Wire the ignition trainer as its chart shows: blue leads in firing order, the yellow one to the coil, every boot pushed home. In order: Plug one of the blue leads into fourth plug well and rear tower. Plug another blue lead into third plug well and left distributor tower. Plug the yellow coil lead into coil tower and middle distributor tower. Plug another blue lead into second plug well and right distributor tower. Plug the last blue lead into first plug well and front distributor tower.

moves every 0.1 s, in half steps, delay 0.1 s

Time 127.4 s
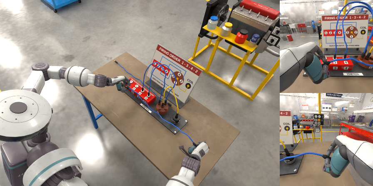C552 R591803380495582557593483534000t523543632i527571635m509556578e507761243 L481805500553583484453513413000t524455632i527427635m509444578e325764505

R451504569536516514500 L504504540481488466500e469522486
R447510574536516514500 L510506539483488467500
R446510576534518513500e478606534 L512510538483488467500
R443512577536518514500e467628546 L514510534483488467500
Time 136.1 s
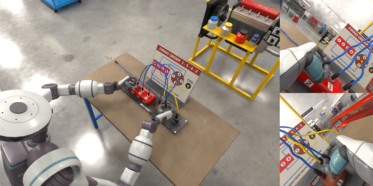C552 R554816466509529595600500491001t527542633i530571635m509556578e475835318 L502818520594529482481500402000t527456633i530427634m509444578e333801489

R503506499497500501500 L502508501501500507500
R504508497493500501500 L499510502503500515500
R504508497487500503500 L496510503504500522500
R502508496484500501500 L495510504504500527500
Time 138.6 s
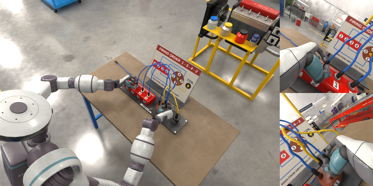C552 R555817465508540591600500491001t528542633i530571635m509556578e481832317 L500820521585549483481500402000t529456633i530426635m509444578e334788497

hold
R500508496 L494512499
R499512493 L492516498
R499518493 L492520498
R500522496 L494524499
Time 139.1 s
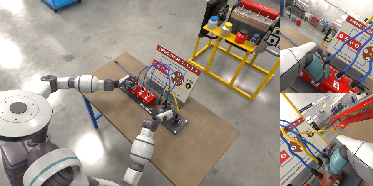C552 R555817464508540591600500491001t528542633i530571635m509556578e481832316 L500821521585549483481501402000t529456633i530426635m509444578e334788497

R500528496 L496528498
R499532497 L496534498
R499534497 L498534499t497485491i500515492
R500532500 L498534499
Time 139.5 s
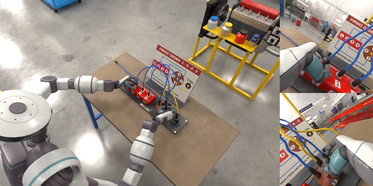C552 R555820464508540591600499491001t529542633i530571635m509556578e480833316 L500822521586549484481501402000t530456633i530426634m509444578e334789497

Rt497516491i500485491
L498532499498498504500
R501520503 L498524499
R501512503 L498516499
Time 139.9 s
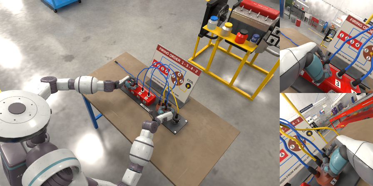C552 R555820464508539592600499491001t530542633i527572635m509556578e479833316 L500822521586549484481502402000t530455633i527425635m509444578e334790496

R501502503 L500506500
R501494503 L500498500
R501492503
hold
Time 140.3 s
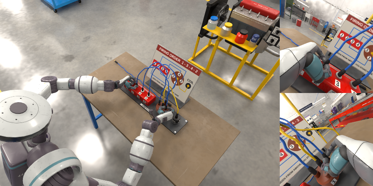C552 R555820464508541591600499491001t529542633i527572635m509556578e480833316 L500822521585550484481501402000t530456633i527425635m509444578e334789497

hold
R500496500
hold
L497500501
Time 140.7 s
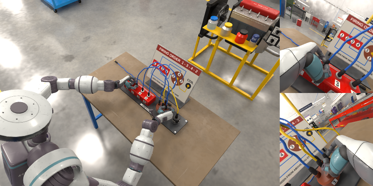C552 R555819464508540591600500491001t527543633i527572636m509556578e480833316 L500822521585550484481500402000t529456633i527425635m509444578e334789497

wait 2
Rt500508496i502491496 Lt499492496i502508496
Rt501500500i500499500 Lt501500500i500501500
Rt500499500i500501500 Lt500501500i500499500
hold
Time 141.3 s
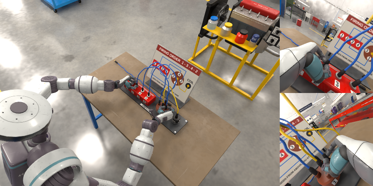C552 R555819464508540591600500491002t527541633i527573636m509556578e480833316 L500822521585550484481500402001t529457633i527425635m509444578e334789497

Rt500500499i500501499 Lt500501500i500498500
Rt501499500i500501500
Rt500495500i499505499m500500501 Lt500505500i499495500m500500501
Rt499490501i499510499m500499506 Lt498510500i499493500m500501506
Rt498491501i499508500m500500507 Lt496509500i499495500m500501507
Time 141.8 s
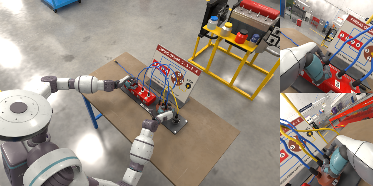C552 R555819464508540591600500491008t527538633i526577635m509556579e480833316 L499822521585550484481500402007t529460633i526421635m509444579e334789497

Rt498497500m500500507 Lt497505500m500500507
Rt498501499m500500507 Lt498501500m500500504
Rm500499506 Lt499500500m500500504
Rm500499505 Lm500500505
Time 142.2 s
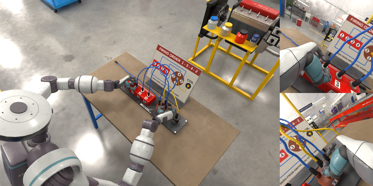C552 R555819464508540591600500491016t525533633i526583636m509555589e480833316 L500822521585550484481500402015t525467633i526417636m509445587e334789497

Lt499500500m500500506
Rm500500502 Lm500499507
Lm499500507
hold
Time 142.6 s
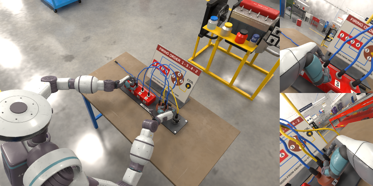C552 R555819464508540591600500491015t524533633i526583636m509554593e480833316 L500822521585550484481501402015t524467633i526417636m509445594e334789497

hold
R499500493 L488496501m500501500e488488505
R496496482 L466490501m501500496
R495494470e506496467 L442484504502504505500
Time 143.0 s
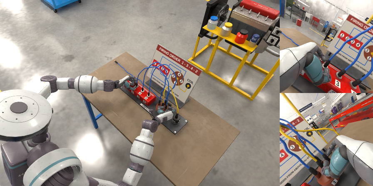C552 R555819463508540591600500491015t524533633i526583636m509554593e480833316 L498821521585550484481501402015t524467633i526417636m508446597e333788497

R490490466 L428486504508508515500m501499496
R488488462498498499500 L429482520513514522500m500500498
R482492460494496499500 L434492536517516529500m500500499
R482490452490496497500 L440492561518518531500
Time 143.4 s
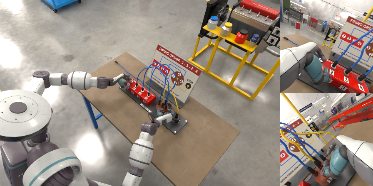C552 R552817455508542591600499492015t524533633i526583636m509554593e481832306 L483819525576562483474506404015t524467633i526417636m509446593e320775501

R477486448488496496500 L442496578517518533500e477410524
R474482444488494496500e522476435 L443496594516518531500e485416521
R475478443486492497500 L446498602516516531500e494430517
R480474443484492496500 L450502607515514528500e504444513
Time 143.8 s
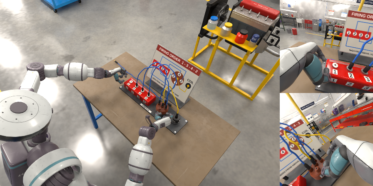C552 R548814446506548588600496495015t524533633i526583636m509554593e482830298 L472819540562577483463510408015t524467633i526417636m509446593e317762504

R483474444484492496500 L458504609515514528500
R488470444482492495500 L460506610514514525500
R489470443482492495500 L463508609514512525500
R491468444482492495500 L463510609514512525500
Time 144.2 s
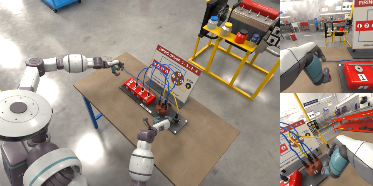C552 R544809434504557582600493500015t524533633i526583636m509554593e488823286 L463821561545588486452511413015t524467633i526417636m509446593e319753507

R491468444482490495500 L464510610516512526500e542484510
R493470443480490494500 L466512611517512524500e549488509
R495474444480490494500 L468514612517512524500e556496508
R498478447480490494500 L466518611516514526500e564504506
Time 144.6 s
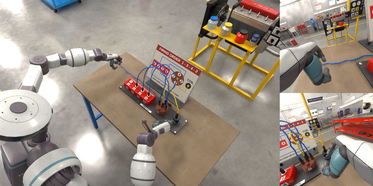C552 R542804422502567574599489507015t524533633i526583636m509554593e494813274 L456823583529595492443511419015t524467633i526417636m509446593e326750508

R498484452480490494500 L467524609517514529500e576510505
R497488458480492494500 L469524605519514530500e586512503
R497500462482492495500 L470530604520514531500e598518498
R498506470484492496500 L472532591519514528500e598520494
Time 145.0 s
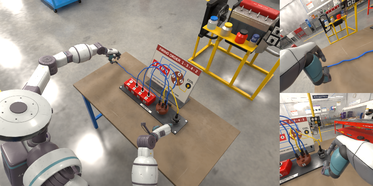C552 R541801412501576565598487514015t524533633i526583636m509554593e499802265 L448827605511599500433507426015t524467633i526417636m509446593e341752509

R498510474488494496500 L475532570515512523500
R497508483492496498500 L484524545512508517500
L491512522
hold
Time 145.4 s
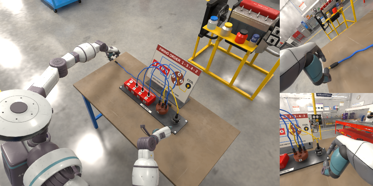C552 R541803408501580559597486518015t524533633i526583636m509554593e500797260 L444832618498600508427504432015t524467633i526417636m509446593e359756507

L499502502
hold
hold
hold
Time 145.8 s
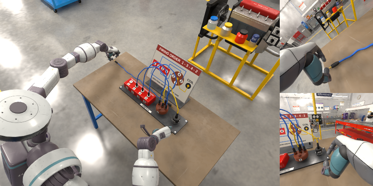C552 R541803408500580559597486519015t524533633i526583636m509554593e501796260 L443833619497600509427504432015t524467633i526417636m509446593e360756507

hold
L510514489500498500500
L520526479
L522536475499498502500
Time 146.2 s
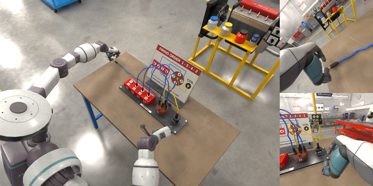C552 R540803408500580559597486519015t524533633i526583636m509554593e501796260 L444834617497600509428504431015t524467633i526417636m509446593e360756507

L518532482
L510530489
L505526496
L500522500
